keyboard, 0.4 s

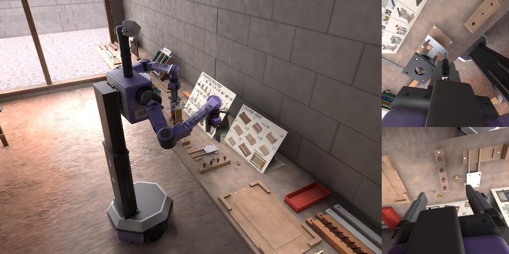R 122 879 1345, 0 100 0, -48 0 88, 94. L -127 864 1820, 0 100 0, -54 0 -84, 17. Base. Camera 1131, 0 52 85, 100 1 0

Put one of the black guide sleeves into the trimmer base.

L> f41 x17
